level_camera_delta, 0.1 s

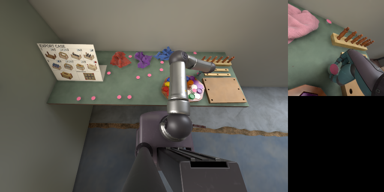R 543 776 589, 0 100 1, 57 -1 82, 20, tips 15 22 124, 15 69 126, 6 43 67, -10 41 60, -21 40 54. Base. Camera 798, 0 91 41, 100 0 0

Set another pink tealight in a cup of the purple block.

R499461497500500500485t501506499i501493499m500501499r499501499l500500500 B500500500
